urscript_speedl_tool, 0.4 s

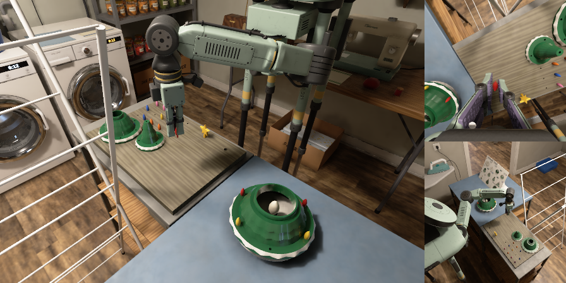R -102 410 559, 0 100 0, -37 0 93, 11. Base. Camera 591, 0 63 77, 100 -1 0

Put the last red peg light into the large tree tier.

speedl(in_tool([-0.061, -0.232, 0.004, 0.00, 0.01, -0.41]), a=5)
rq_move(242)
set_base([0.000, 0.000, 0.000])
